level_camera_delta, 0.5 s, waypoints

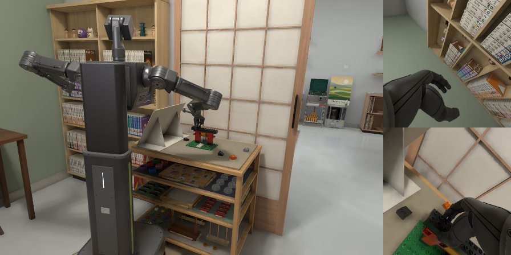R 53 448 1706, -1 100 1, 45 0 89, 26, tips 13 19 104, 20 57 106, 6 58 105, -9 35 47, -18 35 43. L -881 232 1808, -34 71 62, 34 71 -62, 41, tips 13 -12 104, 20 -66 105, 5 -66 105, -8 -33 55, -18 -33 50. Base. Camera 578, 1 25 97, 100 -3 0

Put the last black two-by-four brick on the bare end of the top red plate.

R499503499500500500485t503528490i498485495m499488496r500500500l500500500 L501500500500500500501t500500500l501500500 B500500500
